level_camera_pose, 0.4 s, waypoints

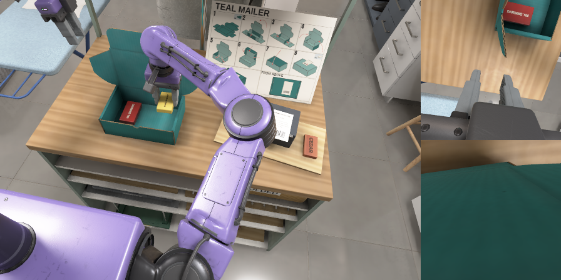R -102 634 578, 1 100 -1, 99 -1 -11, 47. L -363 497 687, 18 98 -2, -15 0 -99, 30. Camera 749, 5 83 56, 100 -6 0
R475659395501600499599499489047 L409624422518598498485500401030

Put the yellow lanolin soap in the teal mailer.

R470679396500600500599500485043 L410624422
